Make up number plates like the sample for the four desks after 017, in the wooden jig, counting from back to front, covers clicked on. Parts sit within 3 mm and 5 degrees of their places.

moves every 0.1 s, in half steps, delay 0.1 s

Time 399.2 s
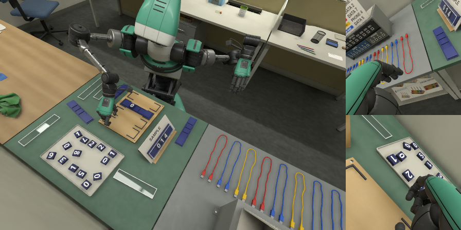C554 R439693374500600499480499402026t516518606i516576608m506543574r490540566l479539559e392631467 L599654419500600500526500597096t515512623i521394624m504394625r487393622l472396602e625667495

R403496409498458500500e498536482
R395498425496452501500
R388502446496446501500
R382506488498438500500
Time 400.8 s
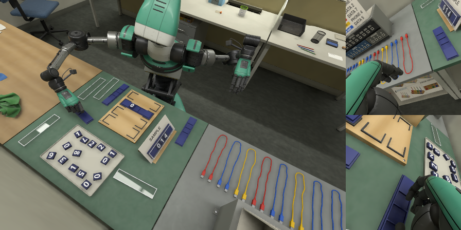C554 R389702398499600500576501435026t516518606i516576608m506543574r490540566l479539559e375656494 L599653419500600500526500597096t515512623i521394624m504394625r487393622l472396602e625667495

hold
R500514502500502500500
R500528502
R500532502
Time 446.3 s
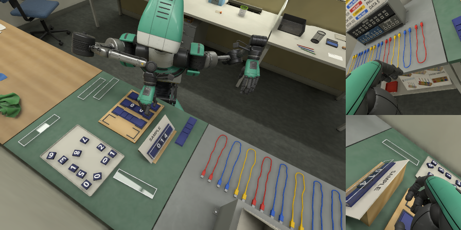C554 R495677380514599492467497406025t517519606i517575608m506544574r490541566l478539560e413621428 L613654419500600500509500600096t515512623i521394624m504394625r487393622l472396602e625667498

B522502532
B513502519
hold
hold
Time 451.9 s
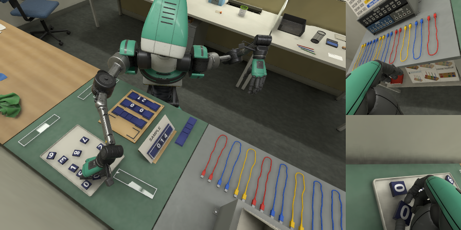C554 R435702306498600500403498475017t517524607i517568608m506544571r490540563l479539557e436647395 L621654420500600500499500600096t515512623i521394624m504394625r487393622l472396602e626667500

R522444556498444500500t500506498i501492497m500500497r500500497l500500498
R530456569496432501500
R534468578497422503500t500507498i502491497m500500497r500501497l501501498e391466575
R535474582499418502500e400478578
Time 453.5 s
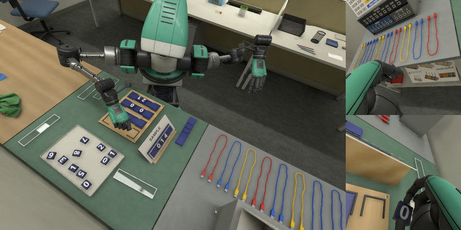C554 R461686364497600491568496426017t517524607i518568609m506545563r490542556l478541551e382645442 L621653420500600500499500600096t515512623i521394624m504394625r487393622l472396602e625667500

R534506580501414506500e501506498
R536506580502416508500e503498489
R537508582504416507500e509494477
R537510582504416507500e513488470
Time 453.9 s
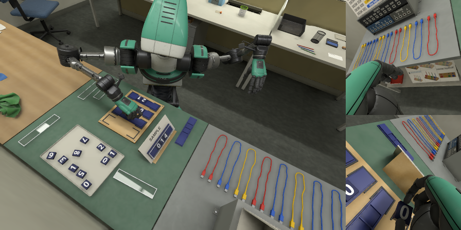C554 R468687380497599490597501475018t517524607i518568609m506545563r490542556l478541551e382646443 L621654420500600500499500600096t515512623i521394624m504394625r487393622l472396602e625667500

R537514582504416507500e519482462
R537516582502416510500
R537520583502414510500
R537524582504416509500
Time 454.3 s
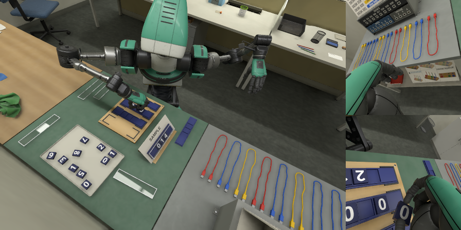C554 R475689397496599490595507532018t517524607i518568609m506545563r490542556l478541551e385643436 L621654420500600500499500600096t515512623i521394624m504394625r487393622l472396602e625667500

R533532576504422509500e546482435
R530536569504430509500e550482436
R523536552504446507500e541486449
R517532537503464503500e530500462
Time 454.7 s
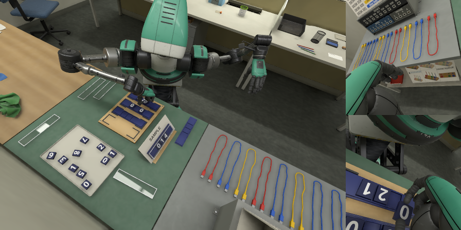C554 R482695412495599489564511576017t517524607i518568609m506545563r490542556l478541551e393639424 L621654420500600500499500600096t515512623i521394624m504394625r487393622l472396602e626667500

R509522518500482502500e516502480
R502510508
hold
hold
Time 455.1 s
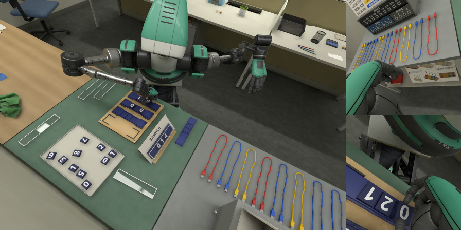C554 R484700417495599489550512586017t517524607i518568609m506545563r490542556l478541551e398639419 L621654420500600500499500600096t515512623i521394624m504394625r487393622l472396602e625667500

R500504500501500498500
R500508500501500496500
R500510500
R500508502
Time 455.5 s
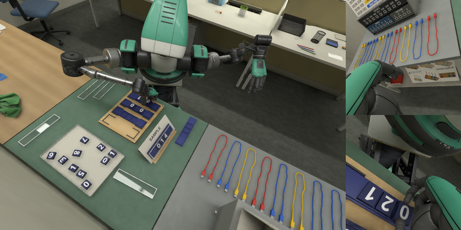C554 R484701417496599490550511586017t517524607i518568609m506545563r490542556l478541551e397640419 L621654420500600500499500600096t515512623i521394624m504394625r487393622l472396602e625667500

R499506504
R500504506504500501500
R500506502518500506500
R501510496529500507500
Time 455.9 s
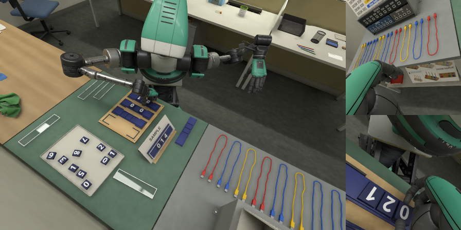C554 R484702417496600491550510586017t517524607i518568609m506545563r490542556l478541551e397641419 L621654420500600500499500600096t515512623i521394624m504394625r487393622l472396602e625667500

R502508493522500507500
hold
hold
R499500502
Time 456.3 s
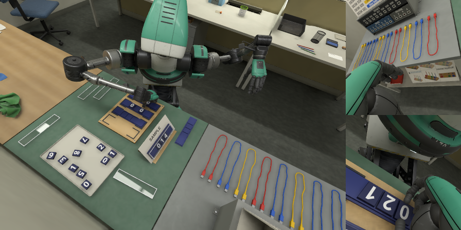C554 R484704417492600504550500587018t517524607i518568609m506545563r490542556l478541551e400643415 L621654420500600500499500600096t515512623i521394624m504394625r487393622l472396602e625667500

hold
Rt500503499i500495498
Rt500501500i500499500
Rt500499500i500501500
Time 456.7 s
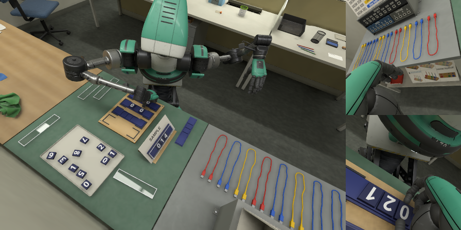C554 R484704417492600504550500587018t517524607i518568609m506545563r490542556l478541551e400643415 L621654420500600500499500600096t515512623i521394624m504394625r487393622l472396602e625667500

Rt500498500i500502500
Rt500497500i500503500
Rt500496500i500503500
Rt499495500i499506500m500499504r500500502l500500502
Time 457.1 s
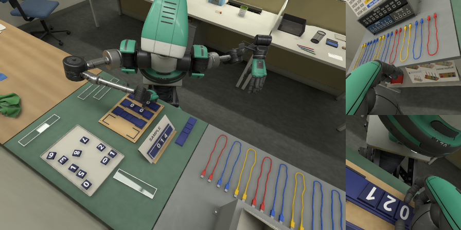C554 R484704417492600504550500587020t517522607i518570609m506545563r490542556l478541551e400643415 L621654420500600500499500600096t515512623i521394624m504394625r487393622l472396602e625667500

Rt499497499i499505499m500499506r500498506l500499503
Ri499503499m500500506l501498506
Rm500500506r500499503
R500488500m500500505r500500502l500500503
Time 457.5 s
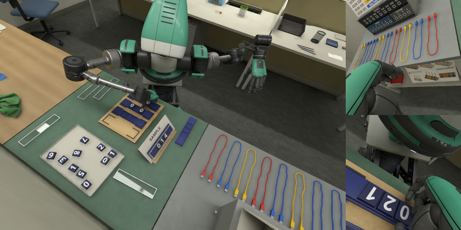C554 R484704417492600504550500587027t516518606i517576608m506544568r490540561l478540554e400643415 L621654420500600500499500600096t515512623i521394624m504394625r487393622l472396602e625667500

R500470500m500499504r500500502l500500502e499488504
R514456490e513478495
R540454469500500498500m500500501r500500502e539476474
R567456448500498498500r500500502l501500501e561472456
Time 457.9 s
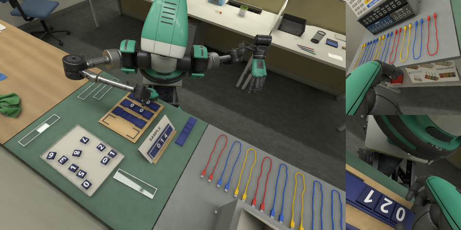C554 R485699417492600504550500587026t516518606i516575608m506543573r490540564l478539558e401641415 L621654420500600500499500600096t515512623i521394624m504394625r487393622l472396602e626667500

R587458435499498496500e582474447
R592448432497498497500
R587428435497498497500
R583424436497498497500e589496461
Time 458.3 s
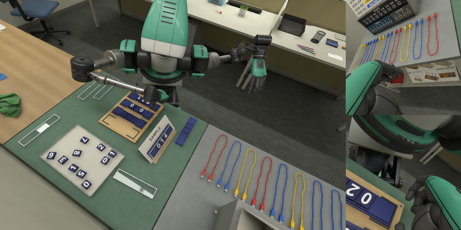C554 R500690405494600503549500587026t516518606i516575608m506544574r490540565l479539559e416636405 L621654420500600500499500600096t515512623i521394624m504394625r487393622l472396602e625667500

R588440433497498497500e593514460
R593478427497498497500e603530460
R597518426497498495500e609532467
R595552427e608536477
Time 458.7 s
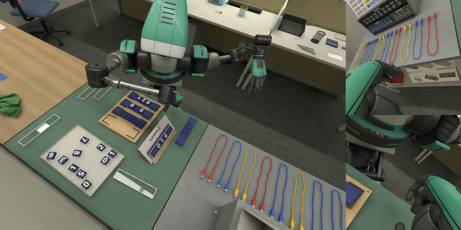C554 R518678391496600502548501588026t516518606i516575608m506544574r490540566l479539559e435637397 L621653420500600500499500600096t515512623i521394624m504394625r487393622l472396602e626667500

R592572430495500497500e610540485
R580578439495500497500
R562582452495500497500e580558497
R539574468
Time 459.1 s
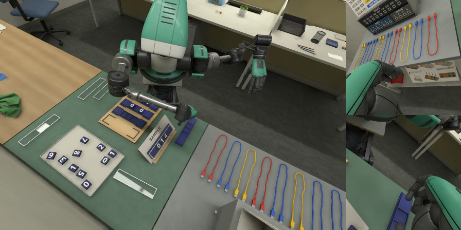C554 R536690378497600500547501588026t516518606i516575608m506544574r490540566l479539559e457645394 L621654420500600500499500600096t515512623i521394624m504394625r487393622l472396602e626667500

R517560485
R503538495e501528498
hold
R500504500
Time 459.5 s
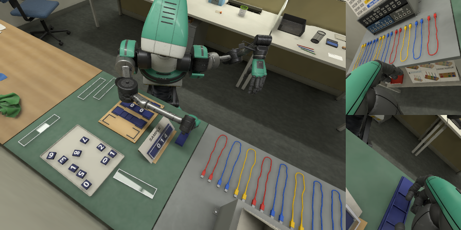C554 R541702374498600499547502588026t516518606i516575608m506544574r490540566l479539559e464653394 L621654420500600500499500600096t515512623i521394624m504394625r487393622l472396602e626667500

R500500500
hold
R500502500
R500514500
R500528502
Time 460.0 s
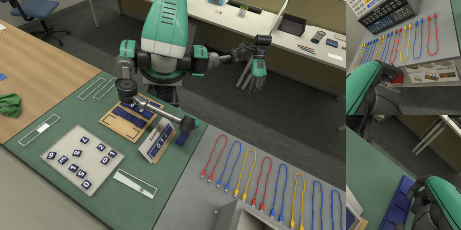C554 R541703373498600499547502588026t516518606i516575608m506544574r490540566l479539559e463654394 L621654420500600500499500600096t515512623i521394624m504394625r487393622l472396602e626667500

R500530502
R500520500
R500510500
hold
